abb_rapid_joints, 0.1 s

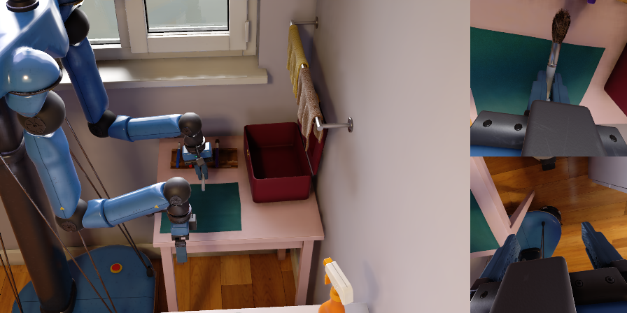R joints 4 -4 119 0 -115 -4, 394 -239 121, 0 0 -100, 0 -100 0, 94. L joints -18 2 106 -2 -100 107, 456 103 83, 14 -1 -99, 99 0 14, 10. Torso joints 672. Base. Camera 495 -1392 1468, 4 75 -66, 100 -5 0
T_ROB_R: MoveAbsJ [4.3,-4.1,119.5,-0.1,-115.2,-4.3], vmax, fine, tool0;
T_ROB_R: g_MoveTo 94.0;
T_ROB_L: MoveAbsJ [-18.0,1.6,105.9,-2.3,-99.5,107.3], vmax, fine, tool0;
T_ROB_L: g_MoveTo 10.3;
Set_torso [671.8];
Set_base [0.0,0.0,0.0];

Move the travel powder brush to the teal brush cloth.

T_ROB_L: MoveAbsJ [-24.5,-0.1,105.5,-2.8,-97.7,113.6], vmax, fine, tool0;
T_ROB_L: g_MoveTo 0.4;
Set_base [0.1,0.0,0.0];
